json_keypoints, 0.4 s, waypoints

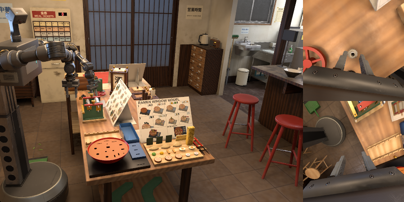R 430 -120 282, -1 1 -100, 100 0 -1, 49. L 490 472 54, 22 -14 -97, -54 -84 0, 37. Base. Camera 885 -1792 941, 7 92 -38, 100 -5 4
{"right": {"points": [430.8, -120.8, 402.1, 395.3, -119.7, 282.3, 464.6, -119.8, 281.8]}, "left": {"points": [464.1, 489.0, 170.2, 474.6, 448.0, 54.3, 505.8, 496.3, 54.3]}, "base": [0.0, 0.0, 0.000]}

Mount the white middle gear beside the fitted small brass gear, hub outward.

{"right": {"points": [430.9, -121.1, 401.9, 395.3, -120.0, 282.2, 464.7, -120.1, 281.7]}, "left": {"points": [465.7, 488.5, 143.1, 476.3, 447.3, 27.3, 507.5, 495.6, 27.2]}}
